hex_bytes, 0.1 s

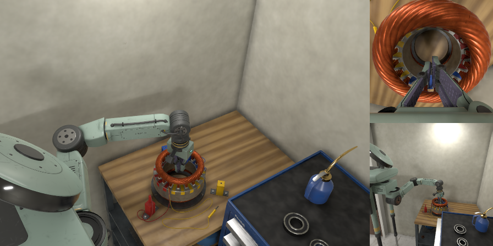R 36 1077 940, 6 99 10, -86 0 51, 2. Base. Camera 1989, 3 67 74, 100 -5 0

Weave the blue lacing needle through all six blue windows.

84F7FA7F97EF80877CFFF800800800
